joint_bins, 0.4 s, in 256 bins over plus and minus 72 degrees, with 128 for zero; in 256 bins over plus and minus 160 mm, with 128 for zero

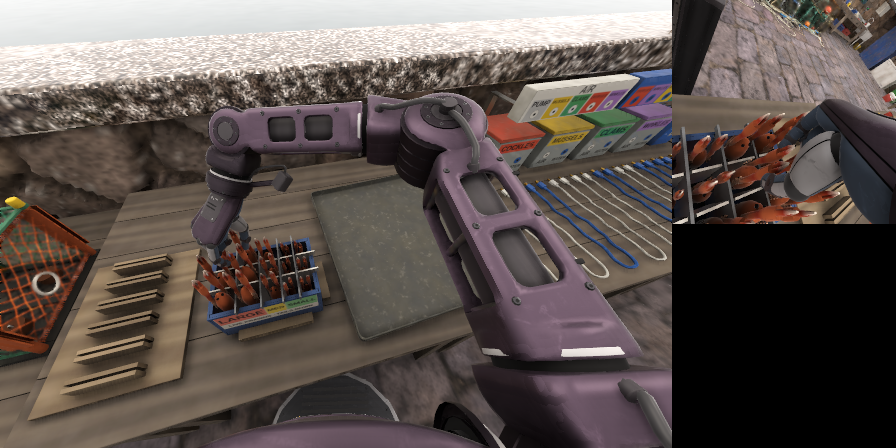R joints 103 -1 -97 83 138 -70 -71, 348 171 183, 0 0 -100, -82 57 0, 17, tips 13 18 104, 12 59 105, 6 37 54, -9 35 48, -18 34 44. Torso joints 637. Base. Head -1 50. Camera 128 -3 522, 64 -2 -77, -3 -100 0

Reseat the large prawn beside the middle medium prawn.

127 128 128 128 127 129 128 7 128 128 128 128 128 128 128 128 128 128 128 128 128 128 128 128 128 128 128 128 128
